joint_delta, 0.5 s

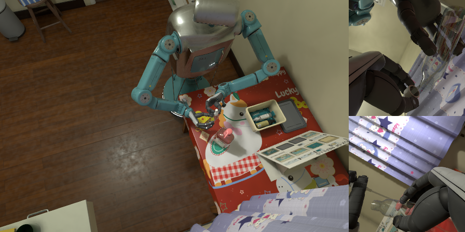R joints 69 52 -112 109 -81 -69 -122, 506 -135 888, 40 86 32, 90 -43 3, 25, tips 14 26 124, 21 64 125, 3 68 125. L joints 84 13 -113 104 -70 -61 31, 503 -125 976, 86 -25 44, 32 94 -10, 17, tips 13 -31 124, 21 -64 125, 3 -62 125. Torso joints 209. Base. Camera 834 -537 2061, -34 17 -93, 39 92 3

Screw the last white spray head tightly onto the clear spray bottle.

R502500502503499498499485t503517495i500489497m501494498 L495502495497500501502485t506483495i499512496m501509497 B500500500
